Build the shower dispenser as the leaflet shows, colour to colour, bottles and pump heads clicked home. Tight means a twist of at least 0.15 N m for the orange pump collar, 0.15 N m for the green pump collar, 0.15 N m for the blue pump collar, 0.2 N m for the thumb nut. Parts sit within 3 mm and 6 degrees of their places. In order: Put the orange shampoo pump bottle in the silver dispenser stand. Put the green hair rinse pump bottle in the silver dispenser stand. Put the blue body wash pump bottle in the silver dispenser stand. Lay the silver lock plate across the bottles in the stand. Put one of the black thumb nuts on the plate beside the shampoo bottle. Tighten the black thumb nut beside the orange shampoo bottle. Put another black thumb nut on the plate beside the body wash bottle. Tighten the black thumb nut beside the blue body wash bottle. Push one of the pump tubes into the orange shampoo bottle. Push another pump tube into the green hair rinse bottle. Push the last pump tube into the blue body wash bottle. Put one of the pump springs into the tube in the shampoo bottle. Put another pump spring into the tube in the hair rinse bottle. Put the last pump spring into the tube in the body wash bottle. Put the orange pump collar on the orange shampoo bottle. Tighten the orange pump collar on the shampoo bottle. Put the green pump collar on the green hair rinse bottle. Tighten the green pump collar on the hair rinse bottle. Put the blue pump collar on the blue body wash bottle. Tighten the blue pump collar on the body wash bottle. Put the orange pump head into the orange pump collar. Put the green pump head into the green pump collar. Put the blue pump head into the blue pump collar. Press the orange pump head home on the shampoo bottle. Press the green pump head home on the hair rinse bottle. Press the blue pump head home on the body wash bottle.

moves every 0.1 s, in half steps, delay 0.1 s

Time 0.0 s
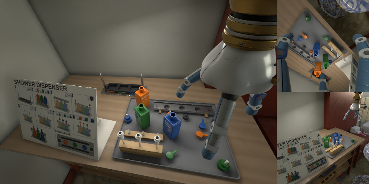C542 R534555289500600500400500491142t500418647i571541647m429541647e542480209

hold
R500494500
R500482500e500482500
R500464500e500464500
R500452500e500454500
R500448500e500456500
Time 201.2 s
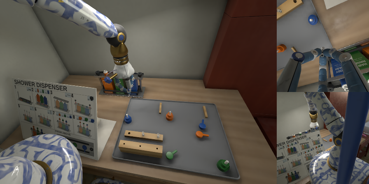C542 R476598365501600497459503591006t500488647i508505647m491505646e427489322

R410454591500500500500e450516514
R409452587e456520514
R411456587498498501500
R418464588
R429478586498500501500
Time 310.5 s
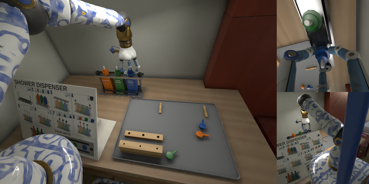C542 R480597396499600500588501548029t500477646i519511646m480511646e430511337

R499498498500618500500
R499498498500618500500e480518510
R499498498500618500500
R499498498500606500500
R499496498500586500500
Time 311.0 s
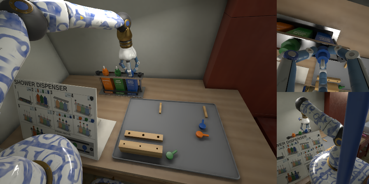C542 R480597396499600500584501445029t500477646i520510646m481512646e426515339

R500496500500552500500i475494488m516482489
Ri474498488m514478489
Ri473500488m513475488
hold
Ri472501488m512474488
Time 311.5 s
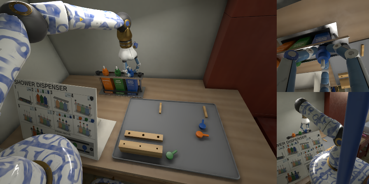C542 R480597396499600501556501417029t500478646i522505646m484517646e425516340

hold
R497496499i472503488m512473488
R497494499
Rt501516493i472504488m512472487
R497494499500504500500
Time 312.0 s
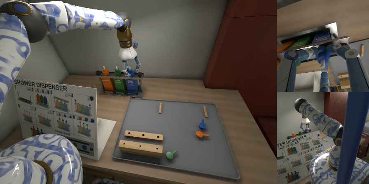C542 R480597396499600501556501417030t500478646i521506646m483516646e425516340

hold
hold
hold
R497494499500486500500
R497492499500472500500
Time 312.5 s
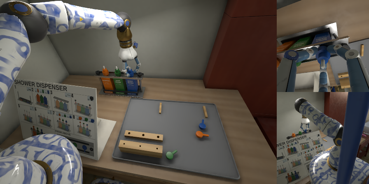C542 R480597396499600500556501417029t500478646i521508646m480513646e425516340

R497490499502476499500
R497488499502488499500
R497488499500496500500t501514494i474499488m519478487
hold
Ri477497488m521480486
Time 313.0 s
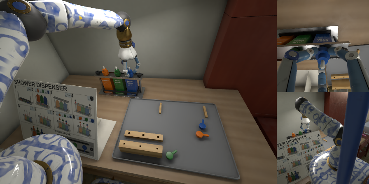C542 R480597396499600500569501428030t500479646i517512646m476510647e425515339

Ri478495489m522480485
R497494503502500499500t500511495i490492494m519486489
R497494503t500504499i499496500m506495498
R497492503t500499500i504499502m499501501
Ri504499501m498501500
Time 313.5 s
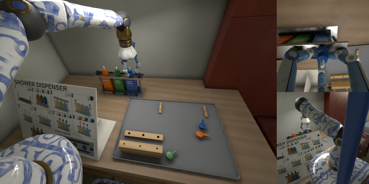C542 R480596396500600500569501428030t500479646i509519644m475510647e425514339

R498494501t500498499i504499500
R498478501t500497500i503499500m499500499
R500458500t500494500i508501500m497502499
R500444500t500490501i513501501m495505499e499484492
R503442497i512500501m497505499
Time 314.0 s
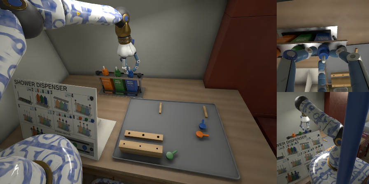C542 R480592396500600501569501428035t500476646i514518645m473511648e425512338

R512456485498494501500i509499501
R529470470498482501500t500498500m501502500
R551484447500460500500
R569492427500440500500t500499500i502499500
R581514414500422500500
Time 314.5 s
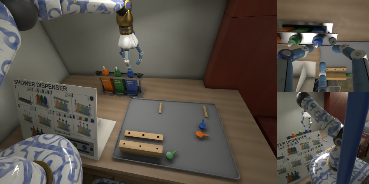C542 R486581390499600501579501438051t500467647i528518646m470517647e427506335

R588534410500412500500e549480482
R586548410499410498500e556488484
R584552409499410498500e563492481
R584554409499410498500
R584554409499410498500
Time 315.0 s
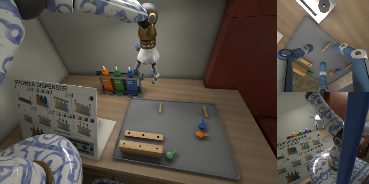C542 R507590367499600501600501510052t500466647i530517646m470517647e441500329

R584554411500410500500
R586552410500410500500
R586554410499410498500
R584554411499410498500e580526462
R582554412500410500500e580532457
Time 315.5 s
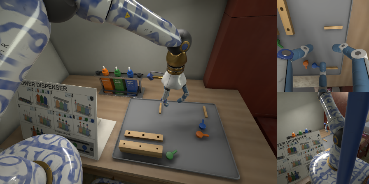C542 R527603346499600501567500574052t500466647i530517646m470517647e463502320

R581554412500410500500e582534450
R578550416502416499500e577536448
R568544426501426497500e565536452
R550532445501446497500
R532520465499464498500
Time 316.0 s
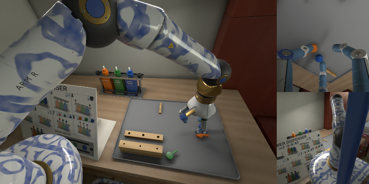C542 R550618321499600501489499599052t500466647i530517646m470517647e483512308

R515510484499482498500
R505504496
hold
hold
hold
hold
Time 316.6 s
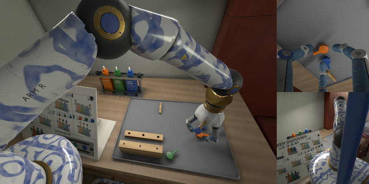C542 R554621317500600500473500596052t500466647i530517646m470517647e487515304

R501502502
hold
hold
hold
R498512501500498500500t500503500i498499500m503498500
R499528503t500505500i496498500m505497500
